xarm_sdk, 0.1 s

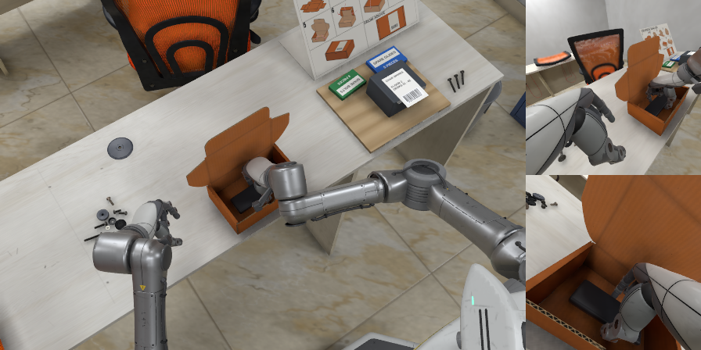R 681 67 22, 0 0 -100, 100 9 0, 35, tips 12 13 134, 16 79 136, 7 48 68, -11 46 60. L 638 306 145, -15 -40 -90, -94 34 0, 31, tips 13 -18 134, 16 -83 136, 7 -47 80, -11 -44 71. Base. Camera 120 372 1302, 41 -24 -88, -52 -86 -1
right.set_servo_cartesian([680.5, 67.0, 22.3, -180.0, 0.2, 95.1])
right.set_gripper_position(283)
right.move_thumb(12.4, 13.0, 134.3)
right.move_index(16.2, 79.0, 135.6)
right.move_middle(7.2, 48.5, 67.7)
right.move_ring(-10.8, 46.3, 60.0)
left.set_servo_cartesian([637.8, 305.9, 144.9, 179.8, -25.3, -109.9])
left.set_gripper_position(251)
left.move_thumb(13.2, -18.1, 134.2)
left.move_index(16.4, -83.2, 135.5)
left.move_middle(6.9, -46.7, 80.2)
left.move_ring(-10.7, -43.5, 71.3)
base.move(0.0, 0.0, 0.0)

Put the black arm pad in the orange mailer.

right.set_servo_cartesian([680.9, 67.0, 24.2, -180.0, 0.2, 95.1])
right.set_gripper_position(280)
right.move_thumb(12.6, 13.8, 134.3)
right.move_index(16.4, 79.4, 135.6)
right.move_middle(7.2, 48.2, 67.7)
right.move_ring(-10.8, 46.0, 60.1)
left.set_servo_cartesian([637.7, 305.9, 145.0, 179.8, -25.3, -109.9])
left.set_gripper_position(254)
left.move_thumb(13.4, -18.6, 134.1)
left.move_index(16.5, -83.5, 135.5)
left.move_middle(6.9, -46.9, 79.7)
left.move_ring(-10.7, -43.6, 70.6)
base.move(0.0, 0.1, 0.0)
